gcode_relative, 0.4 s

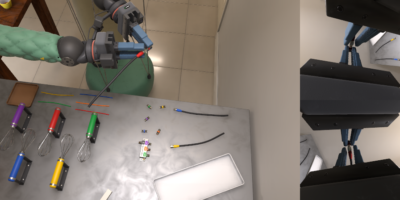R 666 -296 1216, 67 75 4, -5 0 100, 22. L 664 -266 1217, 98 -3 -21, -21 1 -98, 10. Camera 1066 -601 1814, -37 32 -87, 65 76 0

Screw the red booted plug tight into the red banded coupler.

T1 G91 G1 X2.3 Y-0.4 Z-3.2 A-1.6 B-43.9 C0.1 S21.7
T2 G91 G1 X0.2 Y-0.4 Z-0.2 A0.0 B0.0 C0.0 S0.3
